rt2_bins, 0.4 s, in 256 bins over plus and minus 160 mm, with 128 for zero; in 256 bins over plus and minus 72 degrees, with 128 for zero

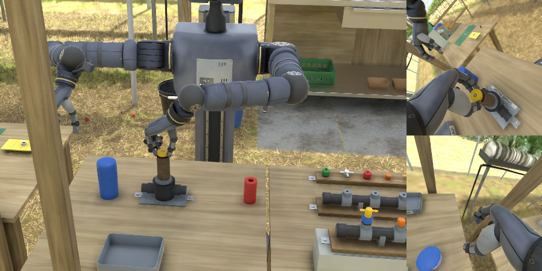R 490 -417 216, 20 24 -95, 77 -64 0, 56, tips 15 12 125, 24 82 125, 6 82 125, -10 40 66, -22 39 60. L 483 -136 164, 0 1 -100, 36 93 1, 23, tips 14 -28 124, 24 -66 125, 5 -66 126, -10 -40 61, -21 -39 56. Base. Camera 1762 42 930, -87 -4 -49, -5 100 0

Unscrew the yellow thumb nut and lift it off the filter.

0 128 128 128 128 128 128 106 128 128 128 128 128 128 128 128 128 128 128 128 128 128 128 128 128 128 128 128 193 233 128 132 130 129 126 128 129 126 129 128 128 126 128 128 126 128 128 128
